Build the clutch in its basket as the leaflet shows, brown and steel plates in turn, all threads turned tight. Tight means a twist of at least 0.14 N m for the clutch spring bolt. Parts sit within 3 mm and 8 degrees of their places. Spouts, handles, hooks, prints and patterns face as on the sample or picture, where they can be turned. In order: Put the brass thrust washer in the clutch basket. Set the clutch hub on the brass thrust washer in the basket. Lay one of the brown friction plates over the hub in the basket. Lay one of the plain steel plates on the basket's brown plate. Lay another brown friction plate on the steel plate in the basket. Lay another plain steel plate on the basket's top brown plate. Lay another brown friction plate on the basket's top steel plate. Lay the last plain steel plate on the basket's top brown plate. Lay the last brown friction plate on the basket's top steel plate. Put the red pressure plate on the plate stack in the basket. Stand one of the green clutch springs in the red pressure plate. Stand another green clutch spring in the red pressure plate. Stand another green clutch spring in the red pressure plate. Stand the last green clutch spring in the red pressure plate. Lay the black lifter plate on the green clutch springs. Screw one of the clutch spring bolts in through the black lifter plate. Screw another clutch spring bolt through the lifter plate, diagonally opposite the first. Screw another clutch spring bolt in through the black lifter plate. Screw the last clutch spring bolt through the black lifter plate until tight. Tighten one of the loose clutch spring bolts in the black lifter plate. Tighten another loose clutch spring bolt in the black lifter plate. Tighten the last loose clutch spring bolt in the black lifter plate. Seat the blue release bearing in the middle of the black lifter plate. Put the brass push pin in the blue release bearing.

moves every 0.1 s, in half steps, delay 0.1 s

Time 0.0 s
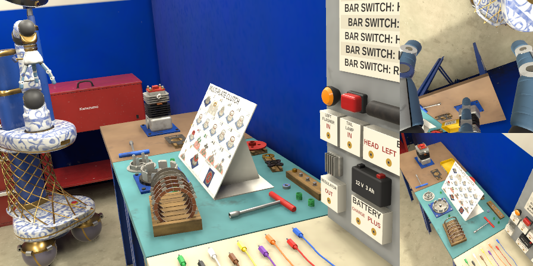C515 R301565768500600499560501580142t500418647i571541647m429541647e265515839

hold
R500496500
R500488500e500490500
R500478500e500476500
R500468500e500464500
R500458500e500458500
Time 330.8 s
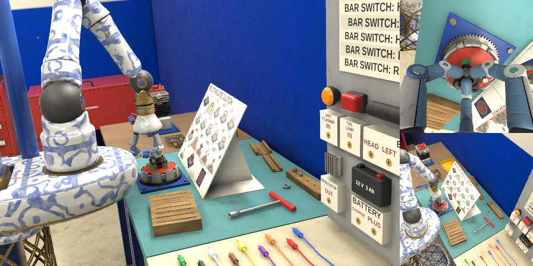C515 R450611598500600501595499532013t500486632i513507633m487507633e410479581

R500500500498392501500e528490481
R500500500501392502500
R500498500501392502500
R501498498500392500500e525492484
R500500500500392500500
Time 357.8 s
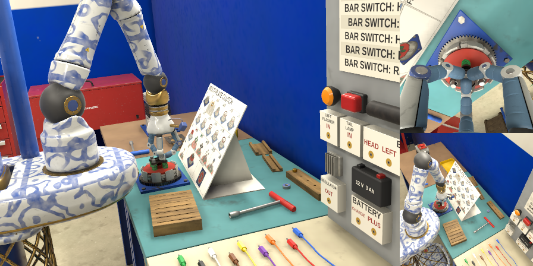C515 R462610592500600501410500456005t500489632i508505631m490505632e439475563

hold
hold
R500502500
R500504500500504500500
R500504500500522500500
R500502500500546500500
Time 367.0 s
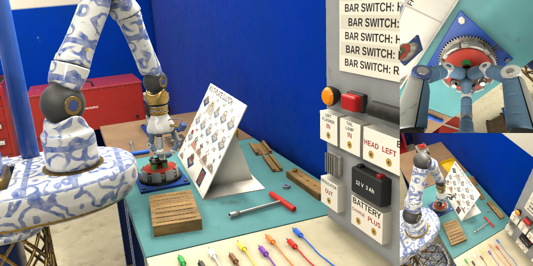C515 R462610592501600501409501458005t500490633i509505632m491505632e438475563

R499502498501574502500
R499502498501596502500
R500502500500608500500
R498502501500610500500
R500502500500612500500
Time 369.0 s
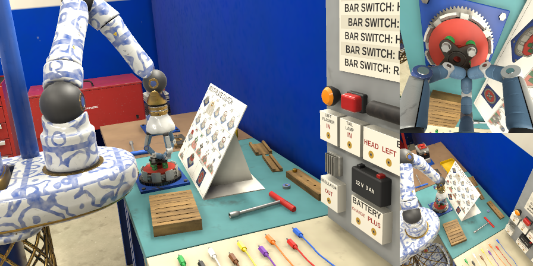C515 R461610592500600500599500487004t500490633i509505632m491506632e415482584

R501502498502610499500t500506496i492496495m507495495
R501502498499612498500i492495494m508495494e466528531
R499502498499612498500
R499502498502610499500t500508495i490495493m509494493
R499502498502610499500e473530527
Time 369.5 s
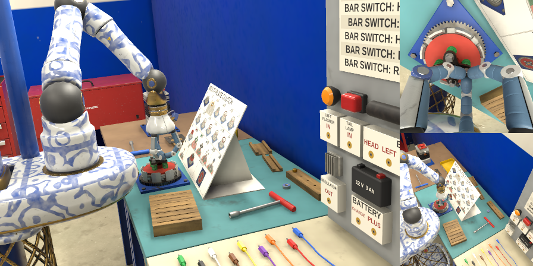C515 R461611592500600500545500411004t500490633i509505632m491505632e407488591

R499502498502610499500t500508494i489494492m510494492
R500502500502612499500e470534526
R499502498502612499500
R500502500500612500500
R500502500500608500500
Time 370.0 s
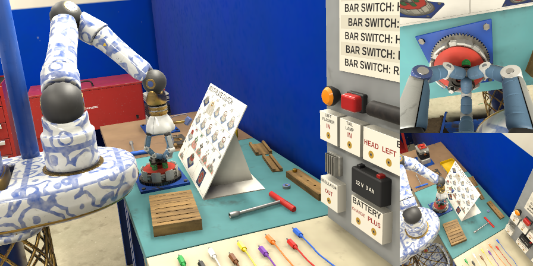C515 R461611592500600501451501413004t500490633i509505632m491505632e400495597

R500502500500588500500e480528518
R500502500500566500500t500506495i492496494m508495494
R500500500500536500500t500502498i497498498m503498498
R500498500t500499500i501500500m499500500
Rt500498500i501501500m499501500
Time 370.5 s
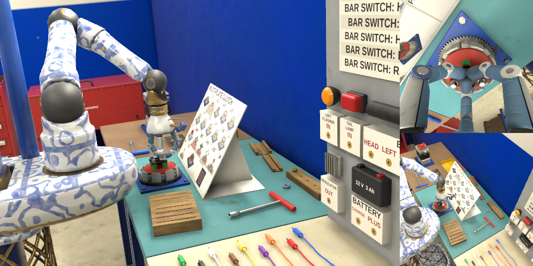C515 R461611592500600501411500455004t500490633i509505632m491505632e396500600

Rt500498500i502501500m498501500
Rt500496500i503502500m497502500
hold
R500500500500498500500
R499500498500480500500
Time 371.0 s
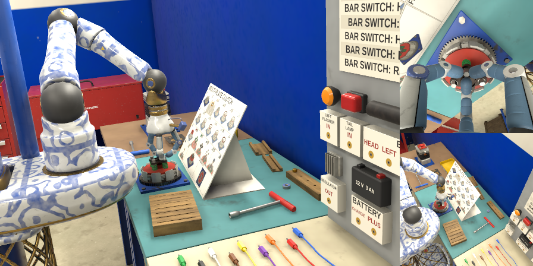C515 R461610592500600500411500455012t500486633i512507632m488507632e396500600

R499500498500456500500
R500500500500426500500e511482488
R500498500500402500500
R500500500498394501500
R501500498498392499500e522474483
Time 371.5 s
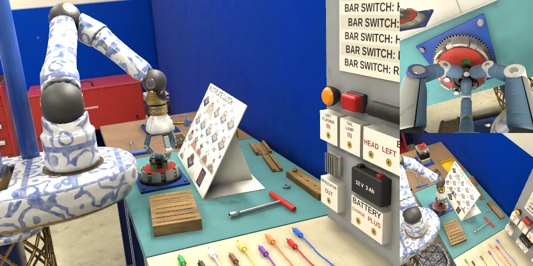C515 R461610592500600501450501413012t500485633i512507632m488507632e399496597

R500500500500392500500
R500498500498390501500
R500498500498390501500e524474476
R500500500498390501500
R500500500500392500500e529476477
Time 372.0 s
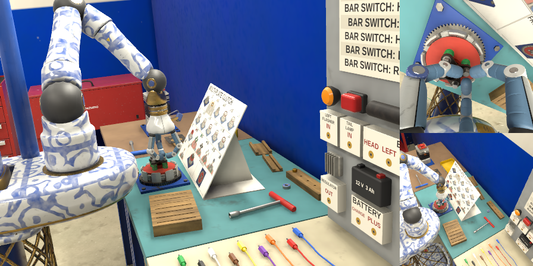C515 R461610592500600500544500410012t500485633i512507632m488507632e405489592

R502500499500392500500
R499500498498390501500
R500500500498392501500
R500498500498390501500e528482475
R502498499498390501500
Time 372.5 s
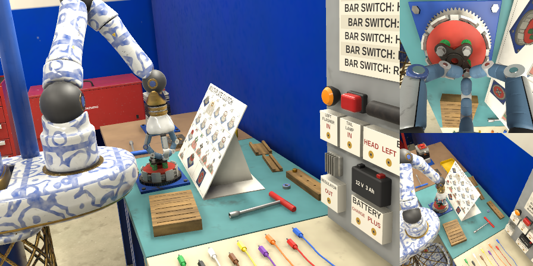C515 R461610592501600501599499487012t500485633i512507632m488507632e413483585

R499500498498390501500
R500500500501392502500e530488474
R500500500501392502500
R500500500498392501500
R502500499498392501500
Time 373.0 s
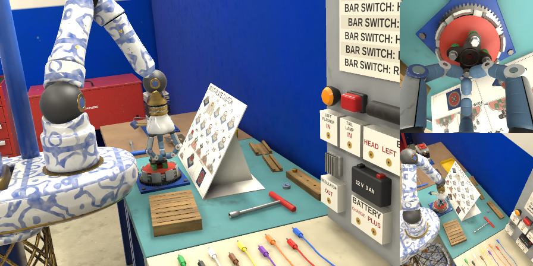C515 R461610592500600501566499575013t500485633i512507632m488507632e421479579

R500500500498390501500
R500500500500392500500e525492480
R500500500500392500500
R500500500500392500500
R500498500500392500500
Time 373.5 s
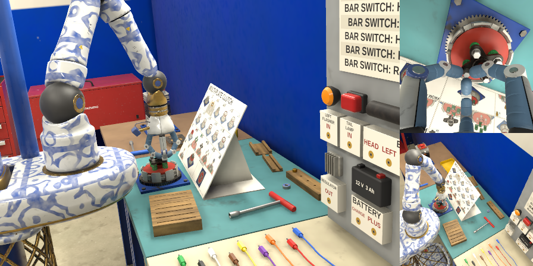C515 R462611592501600501474500597013t500485633i512507632m488507632e428476573

R500498500498392501500e520496482
R500500500498390501500
R500500500500390500500
R500500500500392500500e521498479
R499500498500392500500
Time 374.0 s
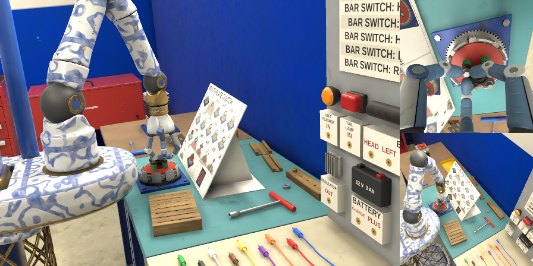C515 R462610592501600501405501531013t500485633i512507632m488507632e434475567

R498500501500396500500
R500498500500414500500e515498487
R500498500500436500500
R500500500501466502500
hold
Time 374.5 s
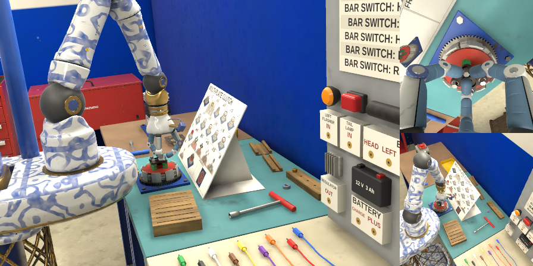C515 R462610592501600501410501457013t500485633i512507632m488507632e438475563

R500500500500500500500
Rt500503500i498499500m502499500
Rt500505500i496498500m504498500
R501500498500500500500t500505500
Rt500505500i496498500m504498500
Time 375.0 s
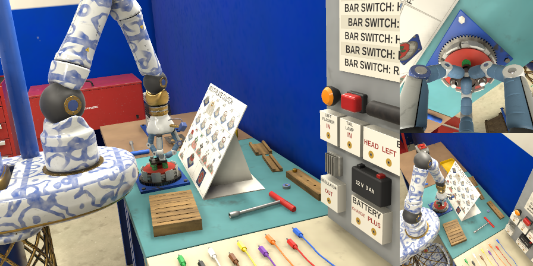C515 R462610592501600501410501456007t500489633i510506632m490506632e439475563

R500502500t500499500i498499500m500499500
Rt500502498i497498498m504497497
Rt500503497i496497496m505497496
R500502500i496498497
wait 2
R500502500500522500500
R500502500500548500500
R500502500500576500500
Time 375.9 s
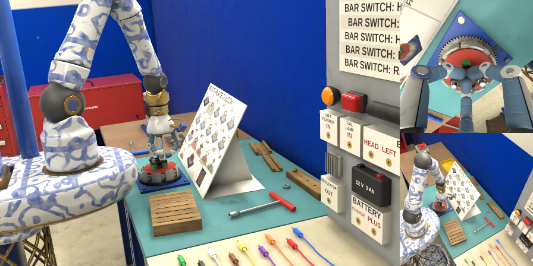C515 R462610592501600501408501460005t500490632i509505632m491505632e439475563

R500502500500596500500
R500502500500608500500e475502522
R500502500500610500500
R500502500500612500500
R500502500500612500500
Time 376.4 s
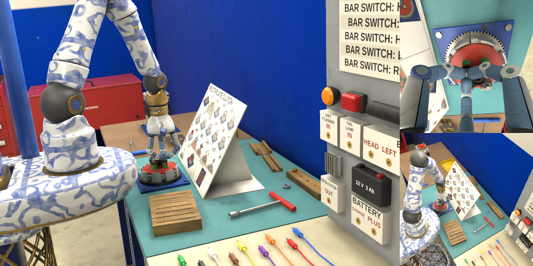C515 R462610592501600501408500540005t500490632i509505632m491505632e434476567

R500502500500612500500e475506526
R499502498500610500500
R500502500500610500500
R500502500500612500500
R500502500500610500500
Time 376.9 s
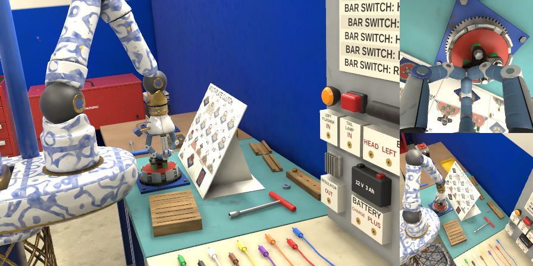C515 R462610592500600501483499599005t500490632i509505632m491505632e428477573

R502502499500612500500e471510528
R501502498502612499500
R500502500501612498500
R500502500500610500500
R500502500500610500500e467516531
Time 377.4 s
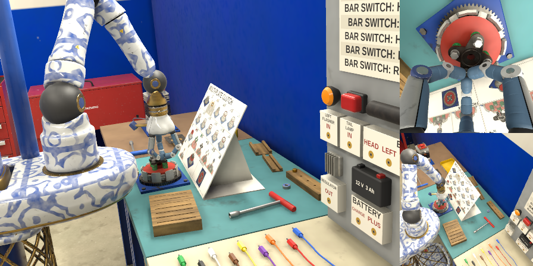C515 R461611592501600501573499569005t500490632i509505632m491506632e421479579

R499502498502610499500
R501502498501610498500
R501502498500610500500e467522531
R500502500500610500500
R500502500502610499500t500503499i494498496
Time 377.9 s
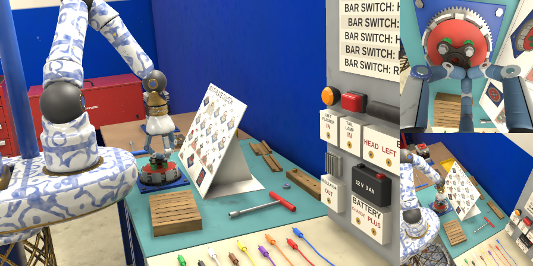C515 R461611592500600501598500478005t500490632i510505632m491505632e413483586

R500502500502610499500e469526528
R500502500500612500500
R500502500500612500500t500504498i493497495m506496496
R501502498501612498500
R499502498501610498500t500504498i492496494m507495495e470530526
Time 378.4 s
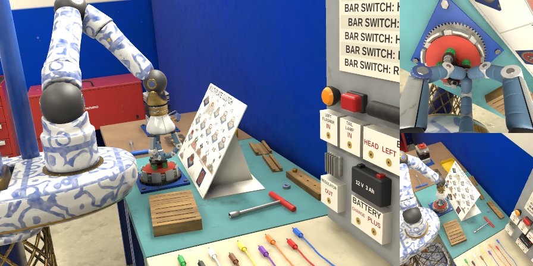C515 R461611592500600501535501406005t500490632i509505632m491505632e405489592

R500502500500610500500t500505497i492495494m508495494
R500502500500610500500t500506496i491495493
R500502500502612499500i490495492m509495493e475532520
R500502500502608499500t500507496i490494492m510494492
R500502500502588499500
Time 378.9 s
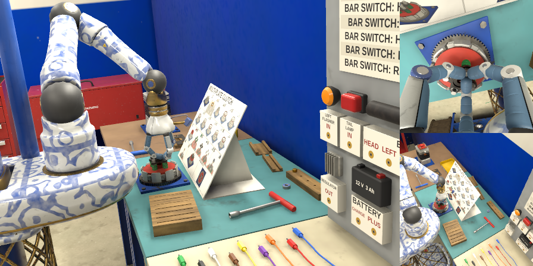C515 R461611592500600501442501419004t500490632i509505632m491505632e399497598

R500500500500566500500t500505497i492495494m508495494
R500500500500536500500t500502499i497498498m503498498
R500498500t500499500i501500500m499500500
Rt500498500i501501500m499501500
Rt500497500i502501500m498501500
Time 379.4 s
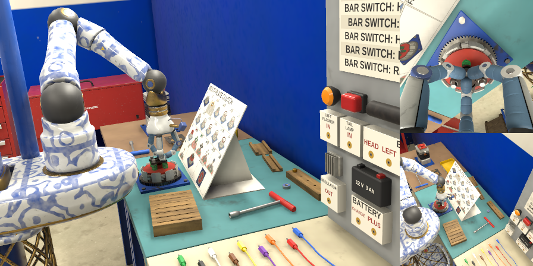C515 R461611592500600501410501456005t500490632i509505632m491505632e396500600

Rt500496500i503502500m497502500
hold
R499500498500496500500
R499500498500478500500e498500501
R500498500500456500500
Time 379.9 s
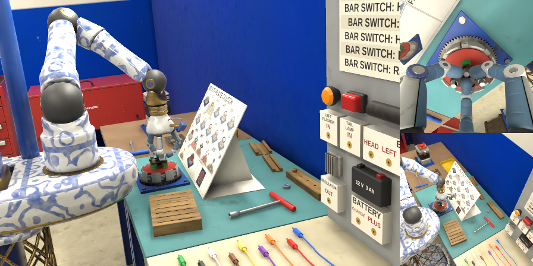C515 R461611592500600501411501455012t500485632i512507632m488507632e396499600

R500498500498428501500
R500500500498404501500
R502500499498392501500e520474484
R502500499500390500500
R500500500500392500500
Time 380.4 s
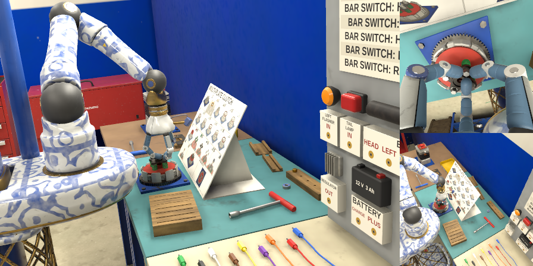C515 R461611592500600500459500409013t500485632i512507632m488507632e400495597

R499500498498392501500e523474480
R499498498498392501500
R500500500500392500500
R502500499500390500500e527476477
R502500499498390501500
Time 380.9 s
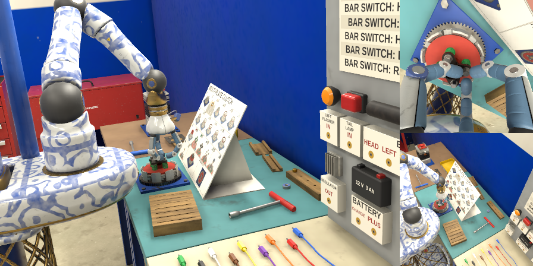C515 R461611592500600501553501415013t500485632i512507632m488507632e407488591

R500500500498392501500
R500498500500392500500
R500498500500392500500
R500500500498390501500e527484477
R500500500498392501500
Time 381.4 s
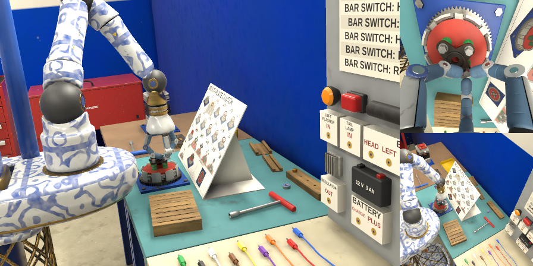C515 R461610592501600501600499497013t500485632i512507632m488507632e415482584

R500500500498390501500
R499500498498390501500
R500500500500392500500e527490477
R500498500501392502500
R499500498499390502500
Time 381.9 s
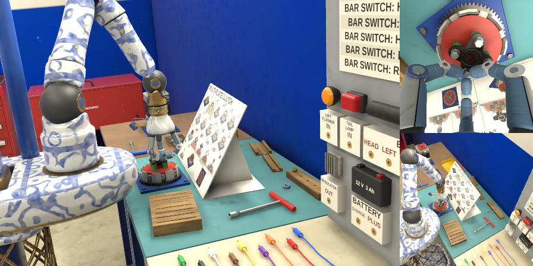C515 R462611592501600501558499581013t500485632i512507632m488507632e422478578

R502500499498392501500
R500500500500392500500
R500500500500392500500e521494481
R500500500500392500500
R498498501500390500500
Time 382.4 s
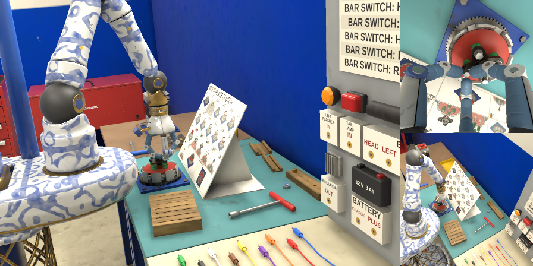C515 R462611592501600501465499594013t500485632i512507632m488507632e429476572

R500498500500390500500
R500500500500392500500
R500500500500392500500e519498486
R500500500500392500500
R500500500500394500500
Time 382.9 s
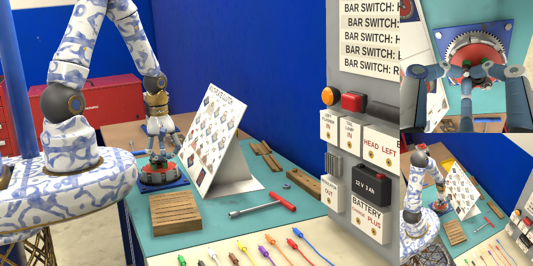C515 R462610592501600501403500522013t500485632i512507632m488507632e435475567

R500500500500414500500
R500498500500438500500
R499498498500466500500
hold
R500500500
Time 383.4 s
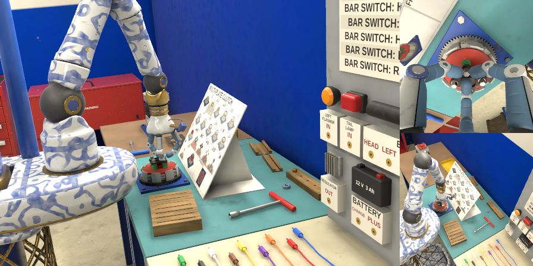C515 R462610592500600501410501456013t500485632i512507632m488507632e439475563

Rt500503500i498499500m502499500
Rt500505500i496498500m504498500
R500502500
Rt500504500i496498500m504498500
Rt500499500i496498500m502499500
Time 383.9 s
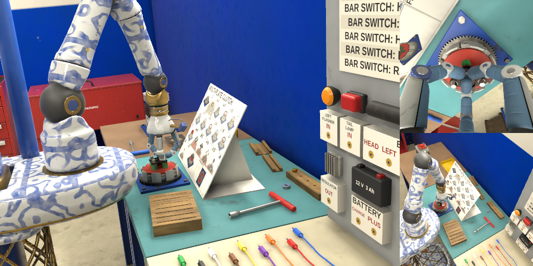C515 R462610592500600501410501456005t500490632i509506632m491506633e439475563

Rt500501499i498499498m502498498
Rt500503497i496497496m504497496
Rt500503498i496498497
Rm504498497
Rt500503498i496497497m505497497
Rt500504498i495497496m506497496
R500500500500504500500i494497496m506496496
R500500500500522500500
R500502500500544500500t500505497i493496495m508495495
R500502500500574500500t500506496i492495494m508495494
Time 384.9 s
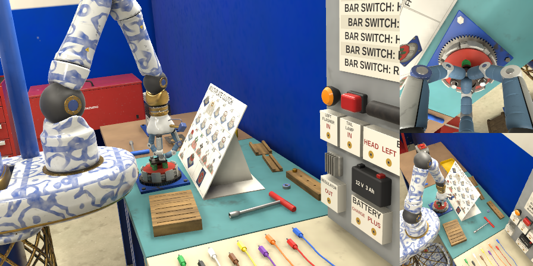C515 R462610592500600501408501462004t500490632i509505632m491505632e439475564

R500502500500596500500m509495493
R500502500500608500500t500507496i491494493m510494493
R500502500500610500500t500507495m510494492
R500502500500610500500
R499502498500610500500i490494492
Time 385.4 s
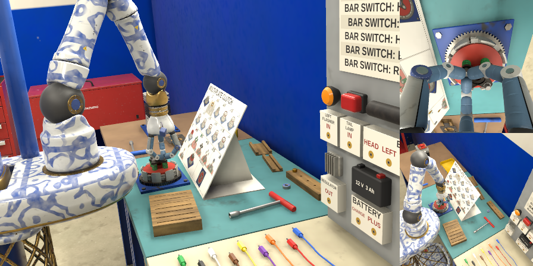C515 R462610592501600501409500541004t500490632i509505632m491505632e434475567

R499502498500610500500e472506525
R499502498500610500500
R500502500500610500500
R499502498500610500500
R499502498500610500500
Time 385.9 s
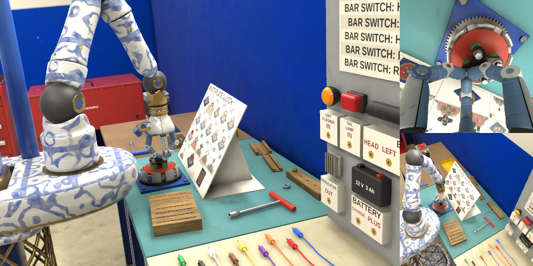C515 R462611592501600501484499599004t500490632i509505632m491505632e428477573

R499502498500610500500e475510526
R499502498502610499500
R499502498502610499500
R499502498500610500500e471514528
R499500498500610500500
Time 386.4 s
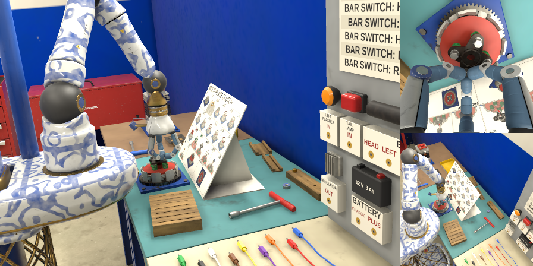C515 R461611592501600501573499568004t500490632i509505632m491505632e422479578

R499500498502608499500e467518529
R499502498502608499500
R499500498500610500500
R499500498500610500500
R499500498502610499500
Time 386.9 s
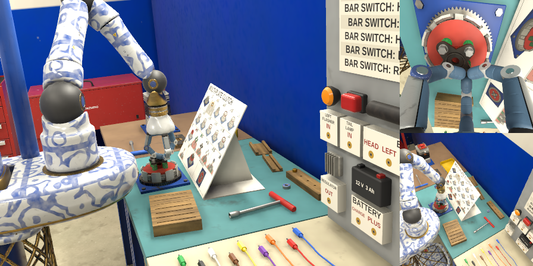C515 R461611592500600501597500477004t500490632i509505632m491505632e413483586

R499500498502610499500e468524526
R499500498502608499500
R500500500499608498500
R500500500500608500500e468530526
R500500500502610499500
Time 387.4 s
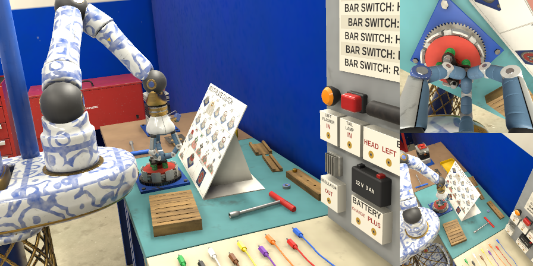C515 R461611592500600501535501406004t500490632i509505632m491505632e406489592

R500500500502608499500
R500500500502610499500e475530522
R500500500500610500500
R500500500500606500500
R500500500500588500500
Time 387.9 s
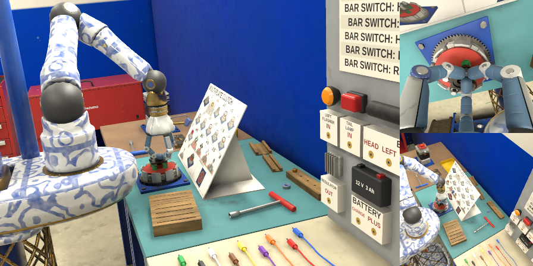C515 R461611592500600501442501419004t500490632i509505632m491505632e399496598

R500500500502564499500t500505496i493495494m508495494e486518510
R500498500500534500500t500502499i497498498m503498498
R500496500500512500500t500499500i501500500m499500500
Rt500498500i501501500m499501500
Rt500497500i502502500m498501500
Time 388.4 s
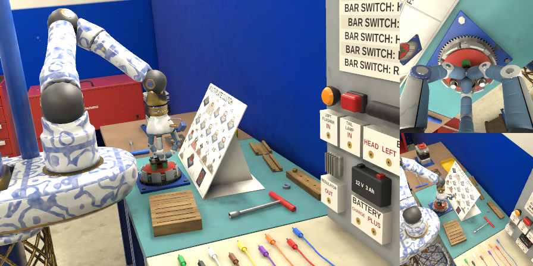C515 R461611592500600501410500456005t500489632i509505632m491505632e396500600

Rt500497500i503502500m497502500
hold
R499500498500496500500
R499500498500478500500t500499500
R500500500500454500500
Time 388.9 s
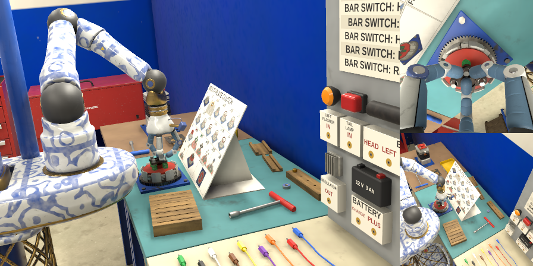C515 R461611592500600501411501455012t500486632i512507632m488507632e396500600

R500500500498426501500
R500498500498404501500e517478487
R500498500498394501500
R502500499500390500500
R500500500500390500500e525472478
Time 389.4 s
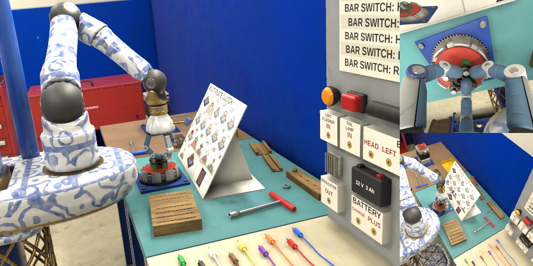C515 R461611592500600500459500409012t500485632i512507632m488507632e400495597

R499500498500392500500
R499500498498392501500
R502498499498390501500e527476477
R500498500498392501500
R500500500500392500500
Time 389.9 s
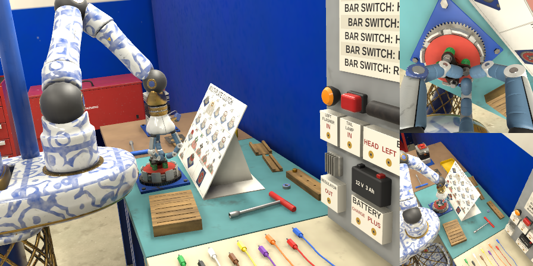C515 R461611592500600500553500415012t500485632i512507632m488507632e407488591

R500500500500390500500e530478474
R502500499498390501500
R500500500498390501500
R500498500500396500500
R500498500500414500500
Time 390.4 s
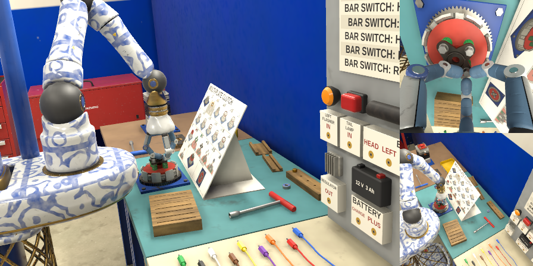C515 R461611592501600500600499497012t500485632i512507632m488507632e415482584

R500500500498436501500e514494490
R500502500498464501500
R500504500
hold
hold
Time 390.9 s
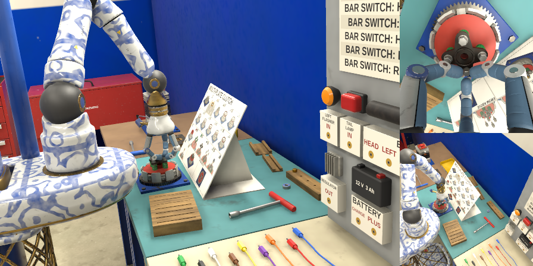C515 R462611592501600500589499545012t500485632i512507632m488507632e419480581

hold
Rt500505500i496498500m504498500
hold
Ri496498500
Ri496498500m504498500
Rt500499500i500499500m499500500
